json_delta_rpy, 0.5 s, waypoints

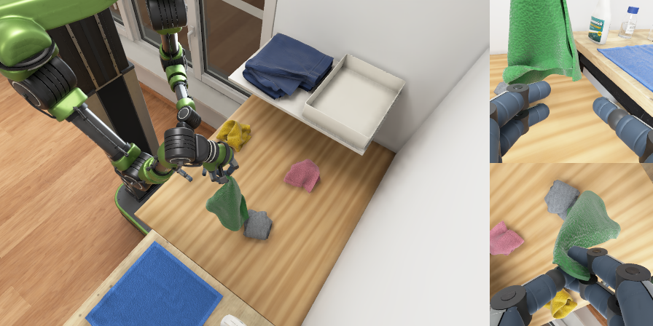R 567 -33 407, 13 16 -98, -48 -85 -21, 0, tips 0 1 142, 12 5 148, -12 -5 144. L 410 -21 211, 90 -35 -26, -37 -93 0, 39, tips 0 29 146, 12 -27 147, -12 -28 146. Base. Camera 870 -376 1241, -30 43 -85, 77 64 5

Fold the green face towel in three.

{"right": {"position": {"x": 0.0, "y": -0.1, "z": 0.1}, "thumb": {"thumb_x": 0.0, "thumb_y": 23.5, "thumb_z": -16.6}, "index": {"index_x": 0.0, "index_y": -26.4, "index_z": -15.4}, "middle": {"middle_x": 0.0, "middle_y": -18.5, "middle_z": -11.8}}, "left": {"position": {"x": 16.7, "y": -11.0, "z": -5.8}, "rotation": {"roll": 0.0, "pitch": 0.1, "yaw": 0.0}, "grip": 0.23, "thumb": {"thumb_x": 0.0, "thumb_y": -3.0, "thumb_z": 0.0}, "index": {"index_x": 0.0, "index_y": 4.1, "index_z": 0.0}, "middle": {"middle_x": 0.0, "middle_y": 3.0, "middle_z": 0.0}}, "base": {"forward": 0.1, "left": 0.1, "turn_left": 0.0}}
